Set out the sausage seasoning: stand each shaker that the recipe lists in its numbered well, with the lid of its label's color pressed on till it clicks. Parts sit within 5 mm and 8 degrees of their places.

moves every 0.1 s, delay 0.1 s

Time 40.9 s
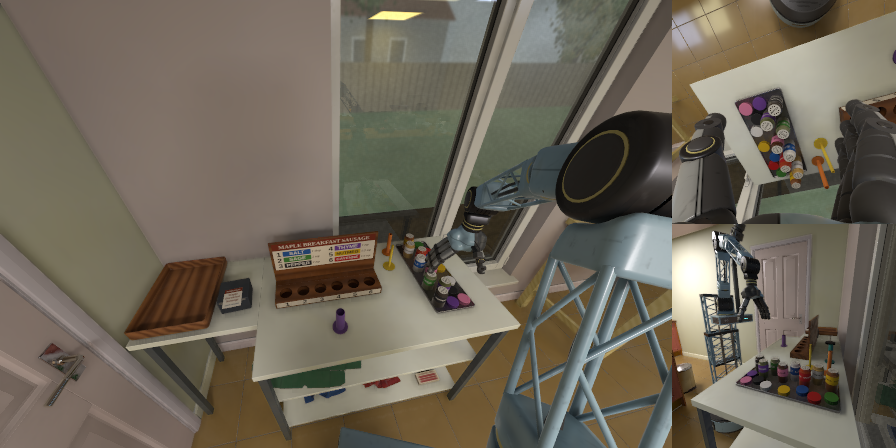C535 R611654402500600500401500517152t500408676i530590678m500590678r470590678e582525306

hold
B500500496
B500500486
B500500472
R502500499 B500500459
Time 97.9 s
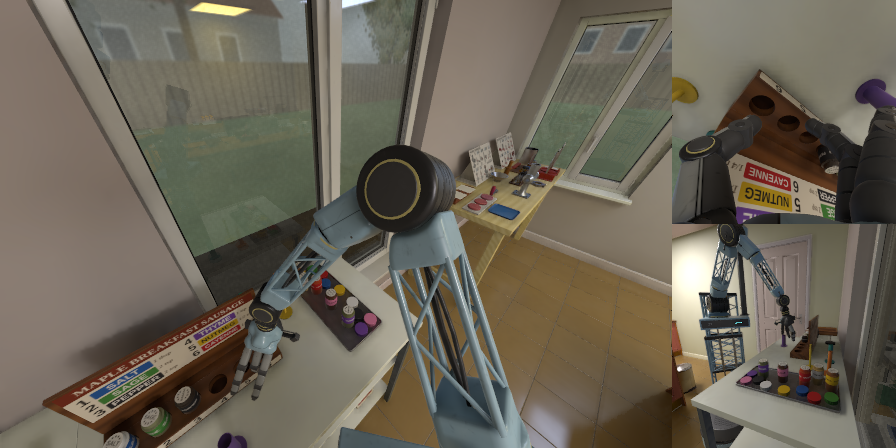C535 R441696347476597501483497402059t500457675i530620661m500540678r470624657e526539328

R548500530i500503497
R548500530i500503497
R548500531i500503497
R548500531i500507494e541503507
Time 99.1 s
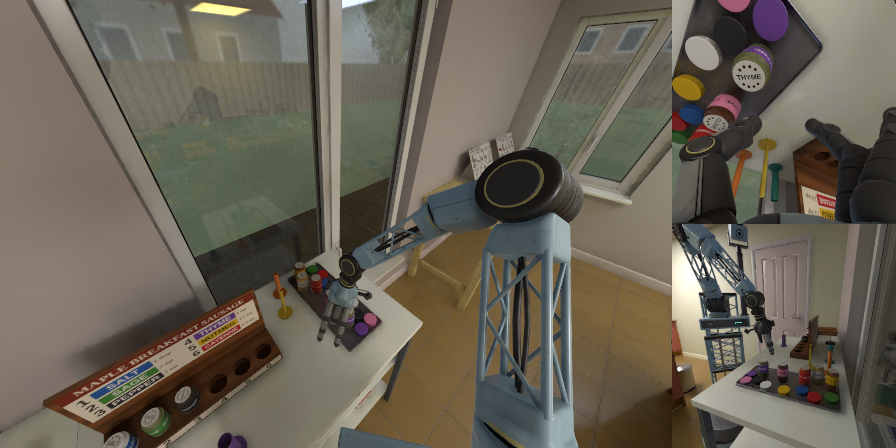C535 R501697385476597501481497402059t500457675i530625657m500540678r470624657e579545336

R533511521
R521513513
R510511507
R503506502
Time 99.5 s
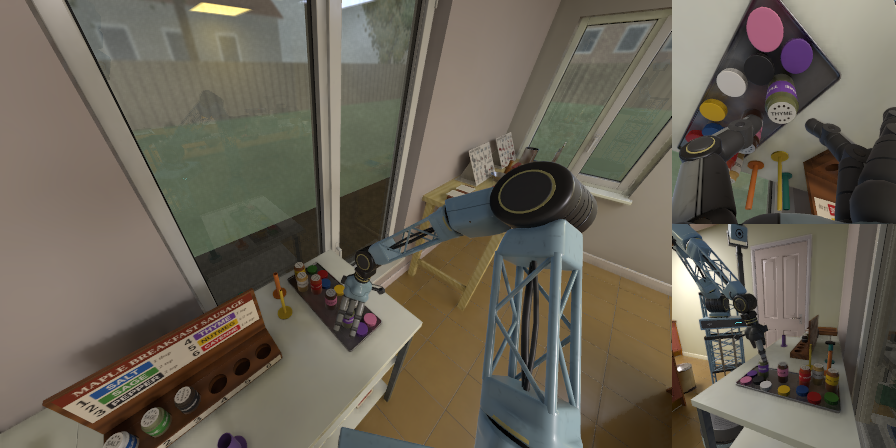C535 R513702393476597501481496402059t500457675i530625657m500540678r470624657e589551338

hold
R500500499
hold
hold
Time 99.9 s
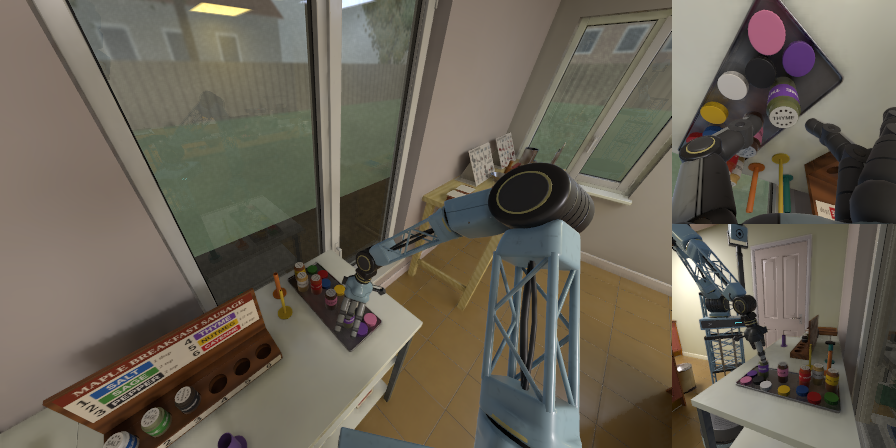C535 R513703393476597502480497402059t500457675i530625657m500540678r470624657e589552339

hold
hold
R500508500
R500516500
R500519500
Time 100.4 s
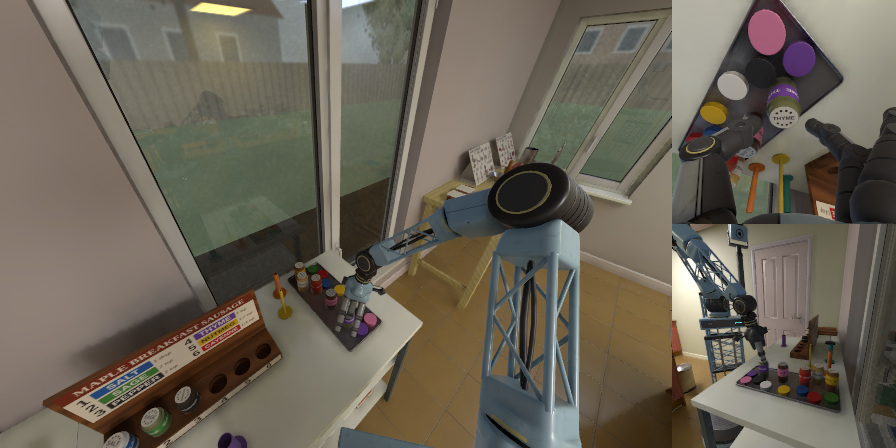C535 R513704393476597502480497402059t500457675i530625657m500540678r470624657e589552339

R500516500
hold
R500503499
hold
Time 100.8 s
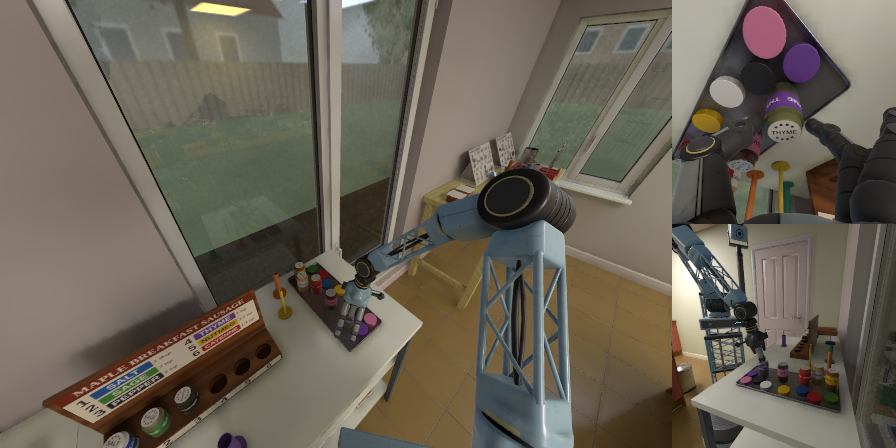C535 R513710393476597502480497402059t500457675i530625657m500540678r470624657e588556343

hold
Rt500501500m500498500
R500501500t500504500m500495500
hold
Rt500504500m500495500
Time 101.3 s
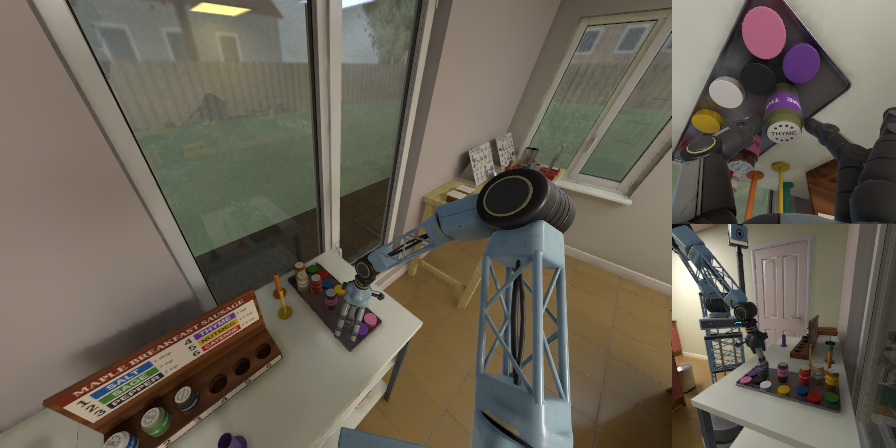C535 R513710393476597502480497402054t500460675i530625657m500537678r470624657e587556343

Rt500504500m500495500
Ri500499501m500494499r500499501
R500498500t500511498i500494505m500483495r500496504
R499490500t500518496i500493506m500473491r500493506
R497480498t500519495i500492506m500471491r500492506
R491468494t500521495i500492506m500471491r500492506
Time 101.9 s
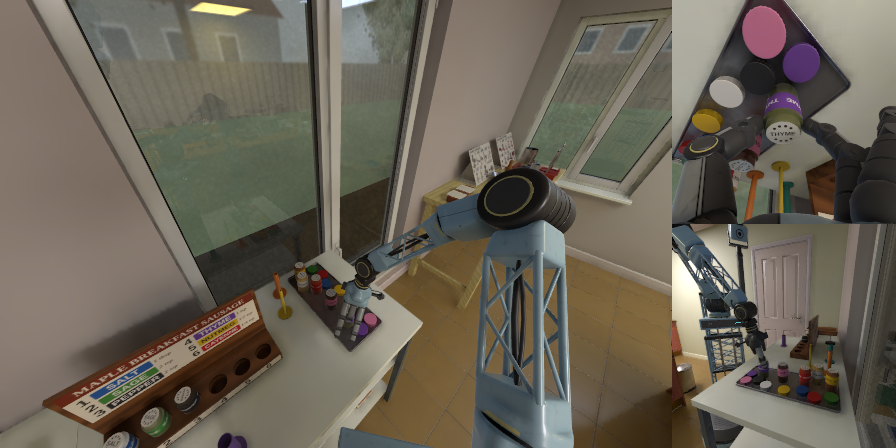C535 R513708393476597502480497402049t500462676i530619661m500534677r470620661e588554341

R481461490i500492506r500492506
R470463485i500492505r500492505
R461470480i500492505r500492505e476478485
R456478476i500492505r500492505e470482489
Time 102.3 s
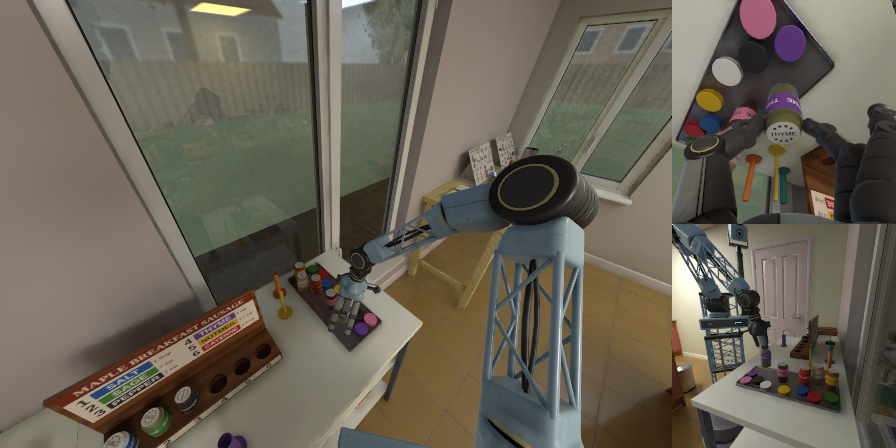C535 R504693388476597502480497402048t500462676i530609668m500534678r470610668e582544334

R453485474i500492505r500492505e468486493
R452490474i500492505r500492505e467490497
R451495474499499501500i500492504r500492504e465493499
R450497473e463495499
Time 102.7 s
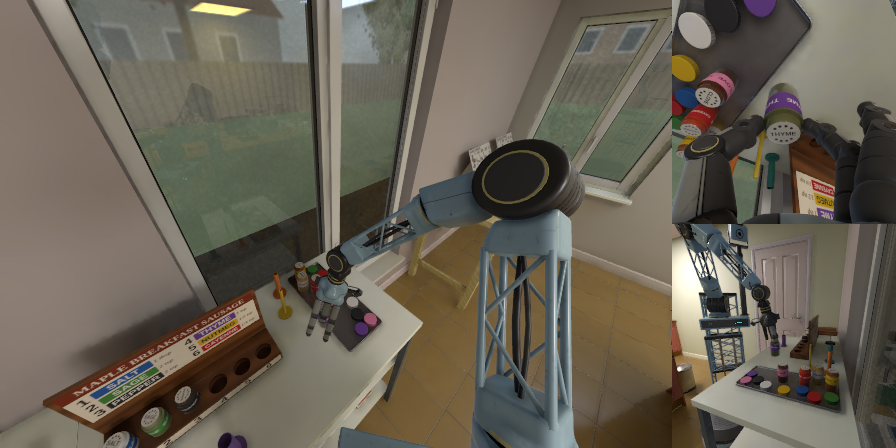C535 R484688378476597502480497402048t500462676i530600674m500534678r470600674e567539331

R451499473500499500500e463497499
R452499473i500497501r500497501e462498499
R451499473e462499498
R451499473e461499497
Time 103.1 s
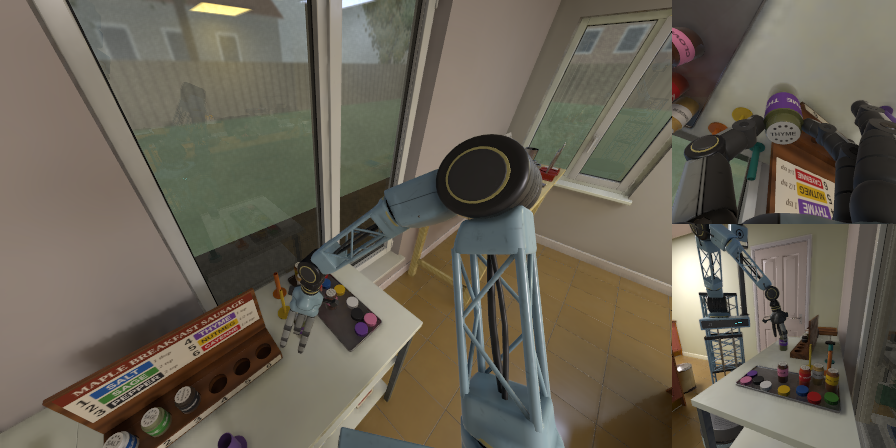C535 R463687366476597501481497402048t500462676i530595676m500534678r470595676e551538331

R451500474500499501500e461501496
R451499474e461502496
R451499474
R451499473
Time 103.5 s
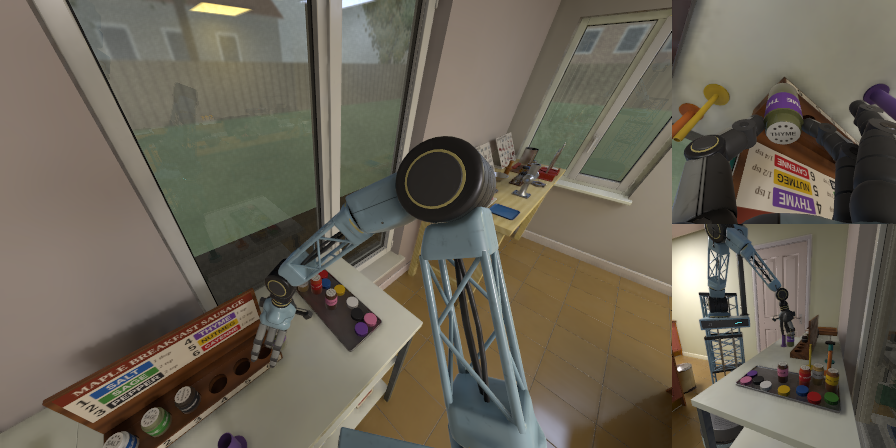C535 R443687355476597501482497402048t500462676i530594676m500534678r470594676e535538329

R451500473500499500500
R452500473
R452500474
R452502473
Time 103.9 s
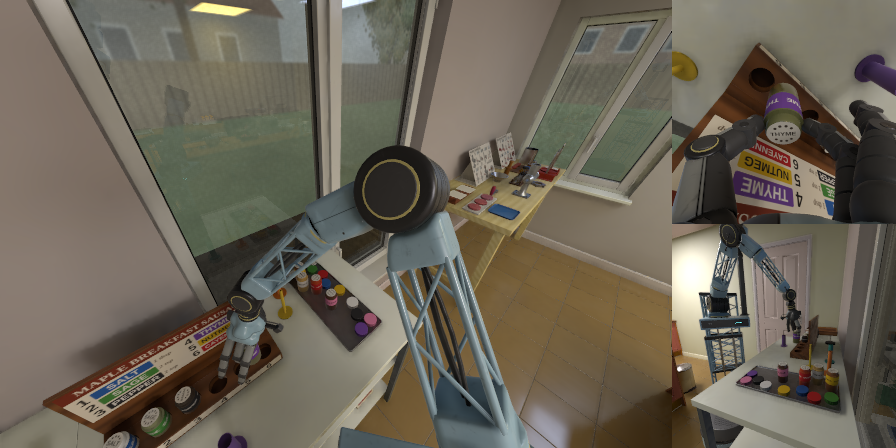C535 R422687344476597500483496402048t500462676i530594676m500534678r470594676e519541326

R452506473
R457513476
R465518481
R478518488500499501500
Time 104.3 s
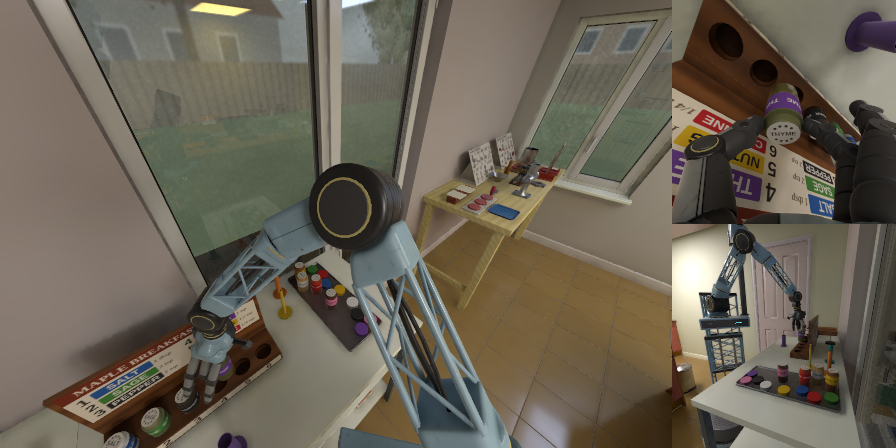C535 R405690335476597500483496402048t500462676i530594676m500534678r470594676e506545325

R490515494
R498509499
hold
hold
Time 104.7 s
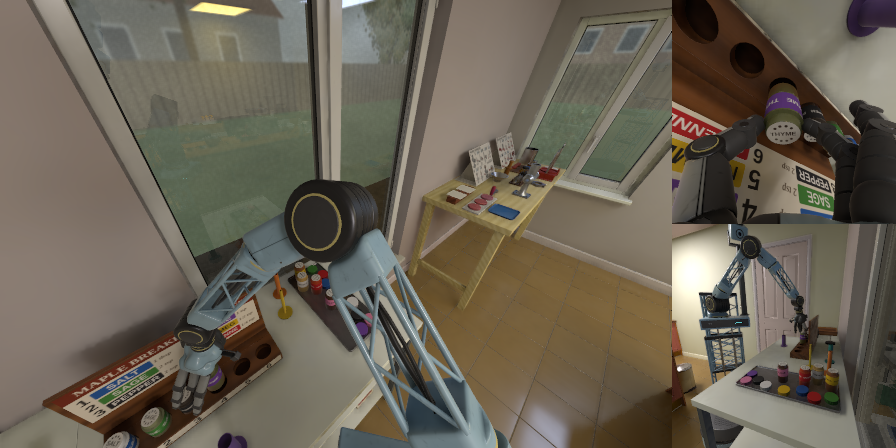C535 R399697332476597500484496401048t500462676i530594676m500534678r470594676e499550325

hold
hold
R501506500501500500500
R501511499
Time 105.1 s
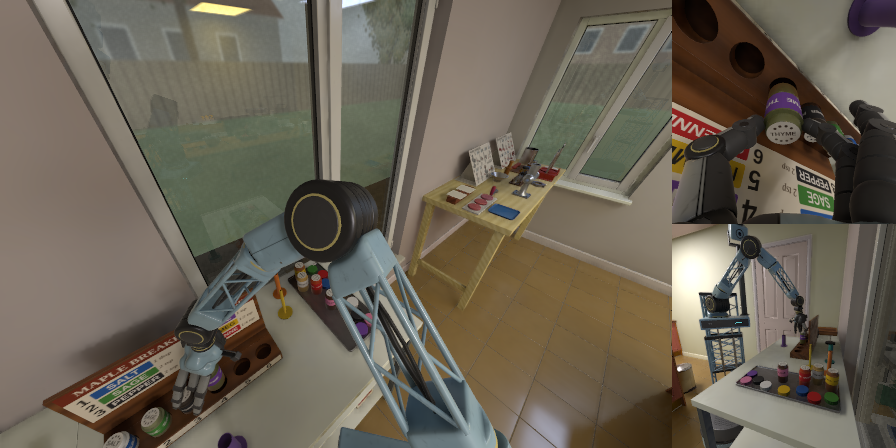C535 R399698332476597501484497401048t500462676i530594676m500534678r470594676e498550324

R500513498501500500500
R500512500
R501513500
R501514500
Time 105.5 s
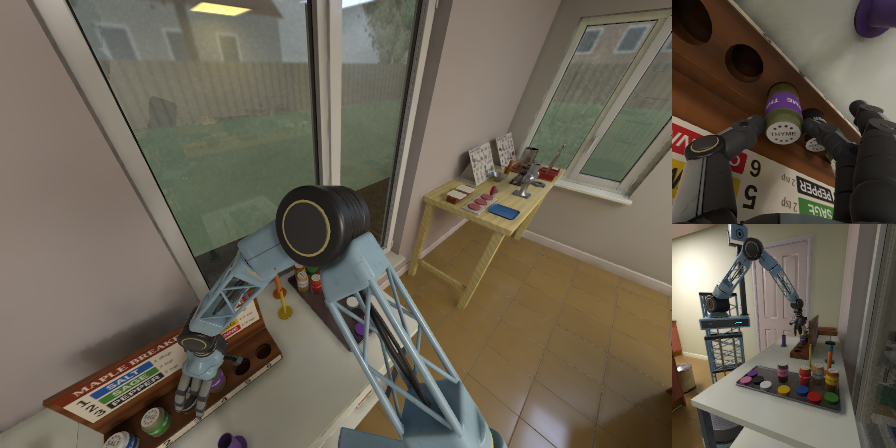C535 R399703332476597501484497401048t500462676i530594676m500534678r470594676e496552324

R501513500
R500511500
R500506499
hold
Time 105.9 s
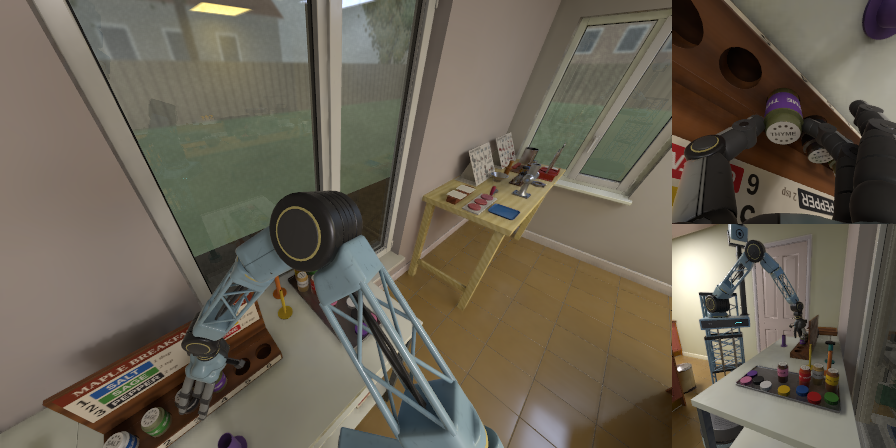C535 R399708332476597501484497401048t500462676i530594676m500534678r470594676e493554325

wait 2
R501501500t500515496m500478494
R501502500t500505499m500492499
Rt500499500m500500501
Rm500501500
Rt500499500
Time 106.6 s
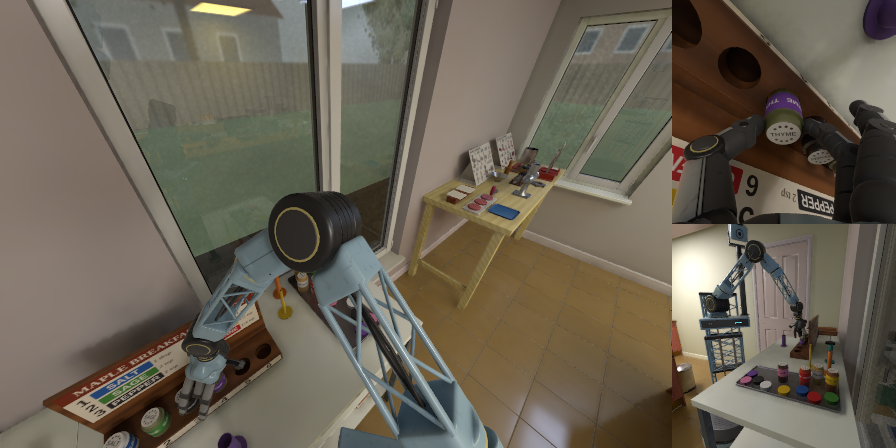C535 R399708331475597502484498401051t500461676i530594676m500535678r470594676e492555325

R500501500t500499500m500500499
Rt500497500m500502500
Rt500496500m500503500
Rm500503500
R502493500t500499500i500511494m500503500r500511494
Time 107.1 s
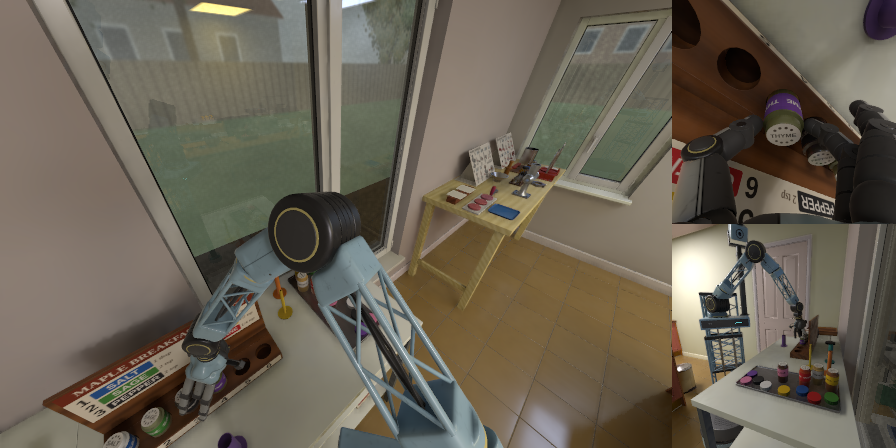C535 R399708331476597502484498401057t500458676i530594676m500538678r470594676e492555325

R504483501i500517491r500520489
R511471506i500517491r500520489
R519464514500501500500i500516490r500515490
R529466524i500514489r500512491
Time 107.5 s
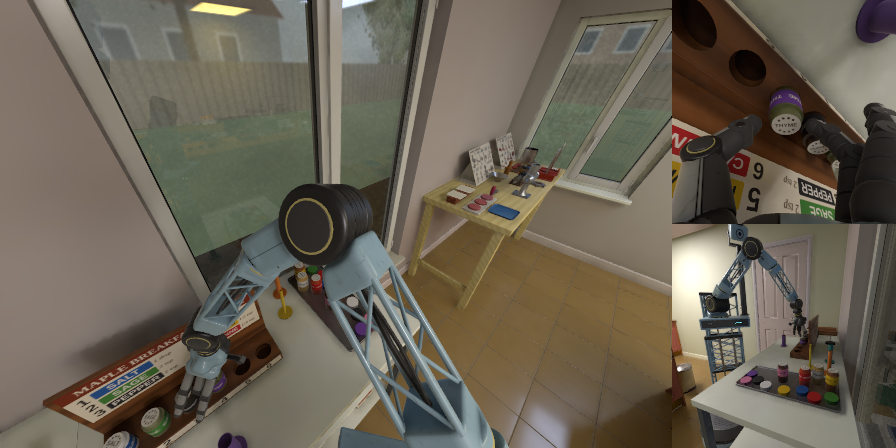C535 R402700333475597502484498401060t500457676i530611668m500540678r470614666e497551325

R536474532i500511491r500509493
R540484537499501499500i500507494r500506495
R541490540i500504497r500502498
R541495540500501500500
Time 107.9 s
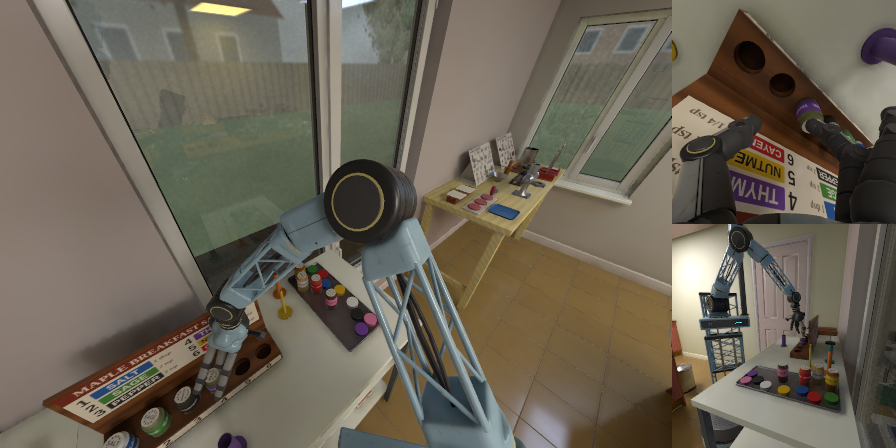C535 R417691346476597502482498402060t500457676i530623658m500540678r470623658e513544328

R541498541500501500500r500503497
R540500542
R538500544500501500500
R535500545500502500500
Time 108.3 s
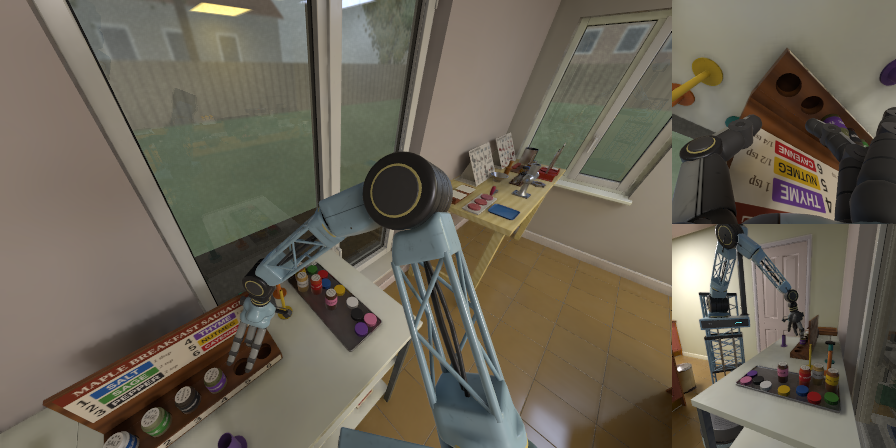C535 R433690364476597502481498402060t500457676i530625657m500540678r470622660e529544334

R533500547
R530500549r500504496e525512516
R527501551500502500500
R522500552
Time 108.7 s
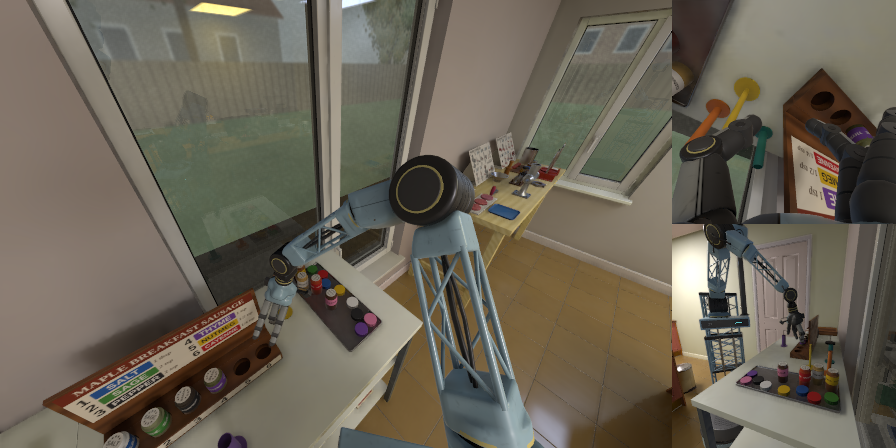C535 R448690386476597502479497402060t500457676i530625657m500540678r470622660e544550343

R519500554500502500500r500503497
R515501556500502500500
R512501557500503500500
R507500556
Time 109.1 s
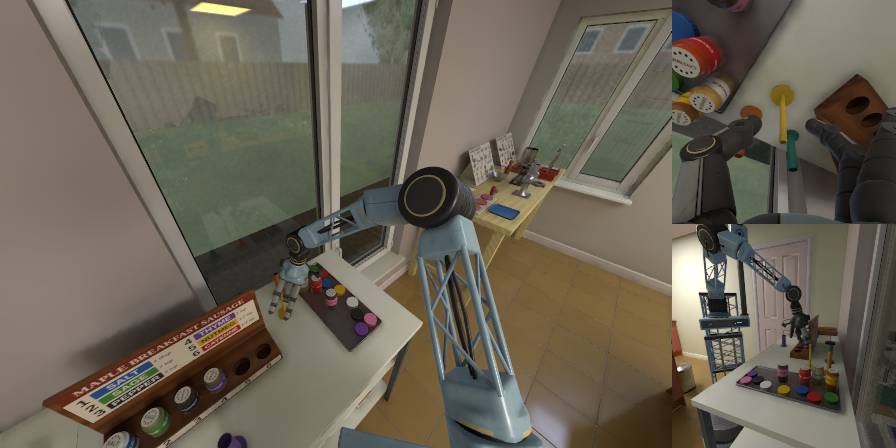C535 R454690406476597502477496403060t500457676i530625657m500540678r470621660e549557349

R503500557501502500500r500503497
R500501557501503500500
R497502557501503500500
R495505556501502500500r500503497
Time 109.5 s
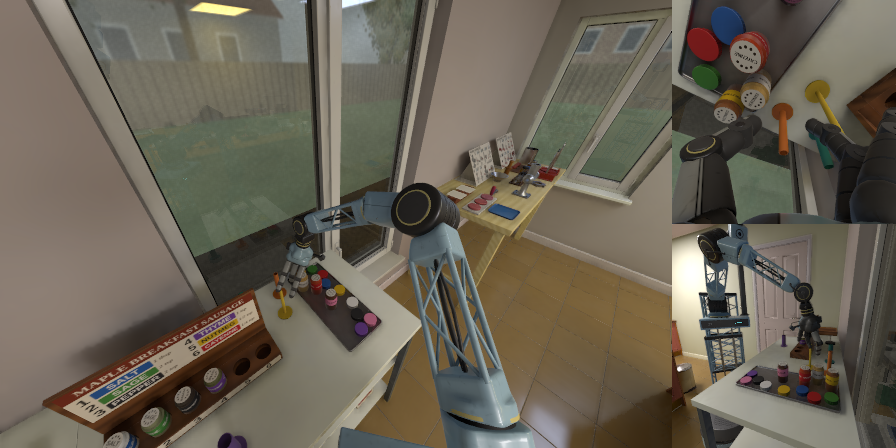C535 R456690430476597502474496404060t500457676i530625657m500540678r470620661e550569358

R494509556501502500500
R495517550501503500500r500503497
R496525542r500503497
R497527527r500503497
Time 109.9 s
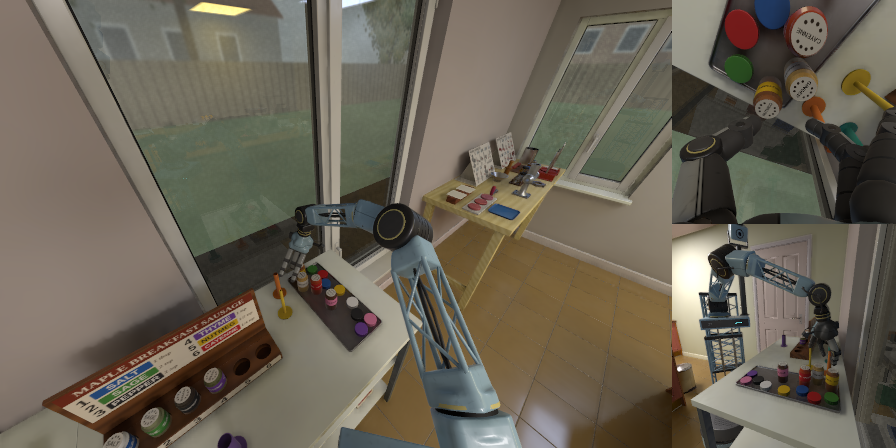C535 R454696454476597503471495404060t500457676i530625657m500540678r470618663e540592368

R499523513r500503497
R499513503r500503497
hold
Rr500505496
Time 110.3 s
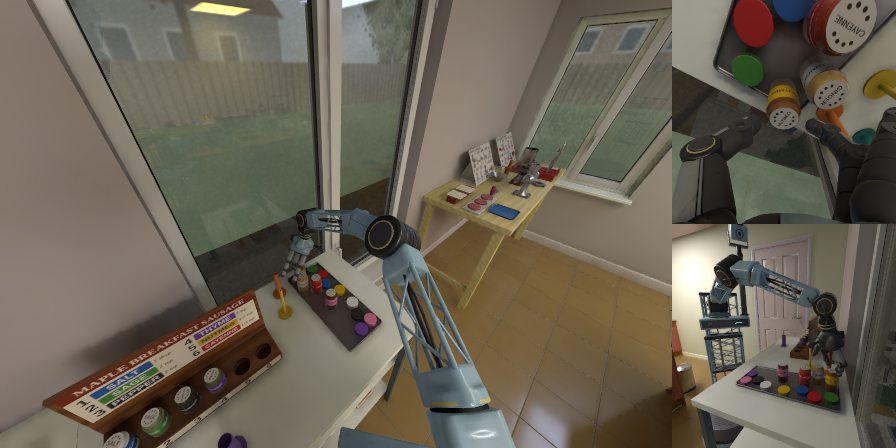C535 R453703458476597503471496404060t500457676i530625657m500540678r470616665e538598370

R500500500r500506495
hold
Rr500505496
Rr500505496
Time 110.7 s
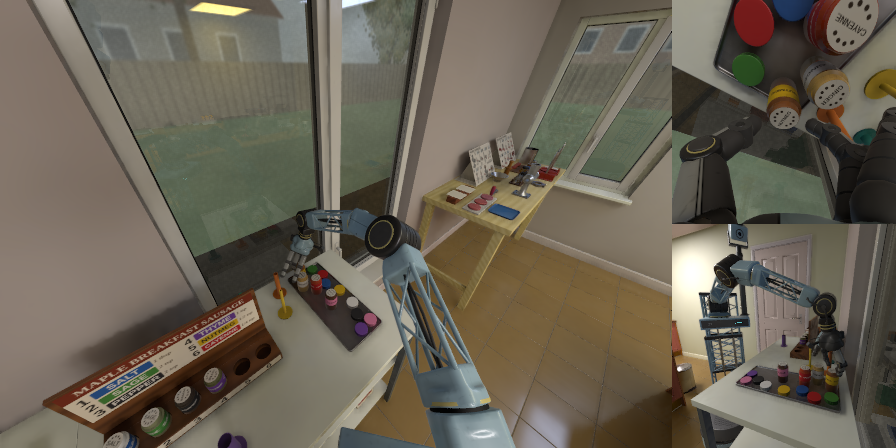C535 R453703458476597504471497405060t500457676i530625657m500540678r470619662e538598370

Rr500505496
Rr500503497
R500505500
R499513500r500502498
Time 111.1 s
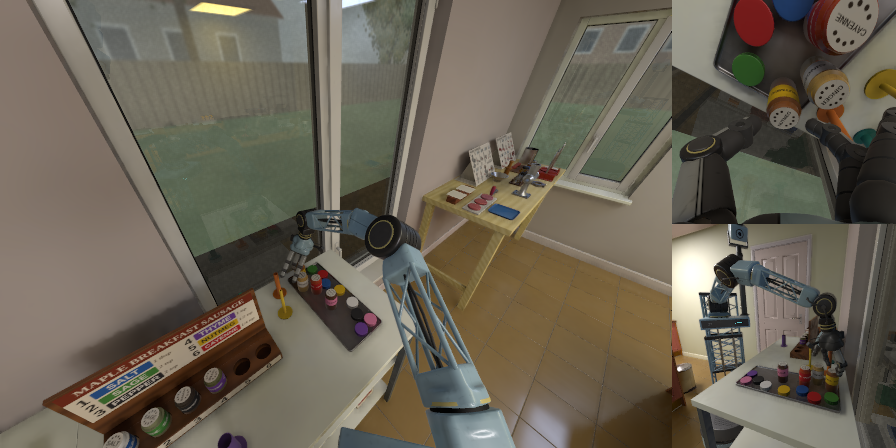C535 R453703458476597504470497405060t500457676i530625657m500540678r470623658e538598370

R499517499
R500516500
R501509500
R501504500
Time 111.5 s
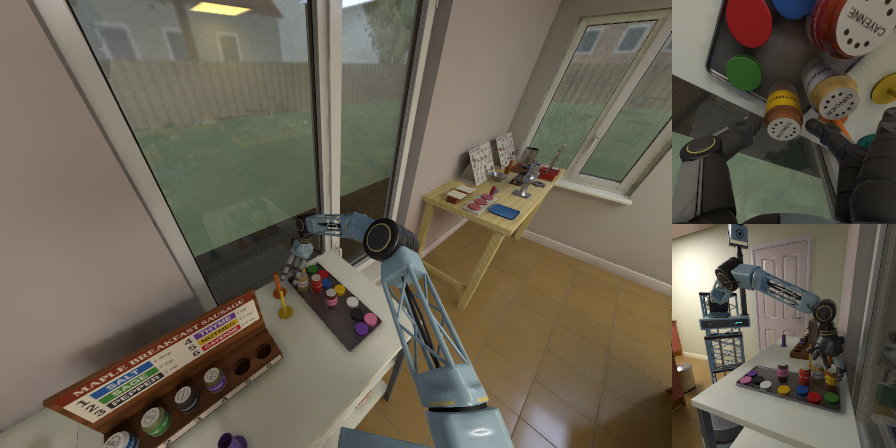C535 R453710458476597504471496405060t500457676i530625657m500540678r470625657e537601371

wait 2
Rm500499500
R500501500t500504500m500496500
Rt500505500m500495500
Rm500495500
